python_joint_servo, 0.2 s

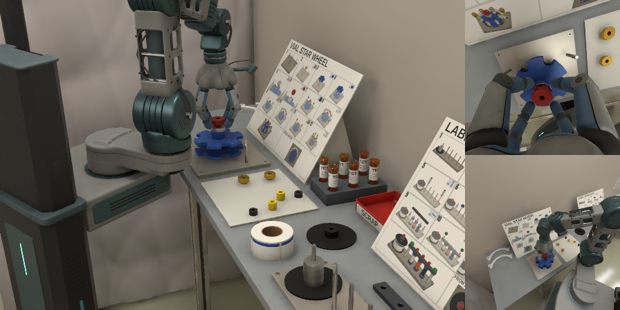R joints 78 -96 -7 128 0 60 -163, 349 -77 115, 0 0 -100, -100 -3 0, 51, tips 0 -35 157, 35 0 158, 0 35 158, -35 0 158. Torso joints 574. Base. Camera -757 -1177 687, 66 63 -40, 68 -73 -4
arm.servo_j([1.358, -1.678, -0.125, 2.227, -0.006, 1.040, -2.844])
arm.gripper.move(0.051)
arm.move_thumb(0.000, -0.035, 0.157)
arm.move_index(0.035, 0.000, 0.158)
arm.move_middle(0.000, 0.035, 0.158)
arm.move_ring(-0.035, 0.000, 0.158)
torso.move(0.574)
base.move(0.000, 0.000, 0.000)

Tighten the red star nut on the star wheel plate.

arm.servo_j([1.358, -1.678, -0.125, 2.227, -0.006, 1.040, -2.838])
arm.gripper.move(0.041)
arm.move_thumb(0.000, -0.031, 0.157)
arm.move_index(0.029, 0.000, 0.158)
arm.move_middle(0.000, 0.029, 0.158)
arm.move_ring(-0.030, 0.000, 0.158)
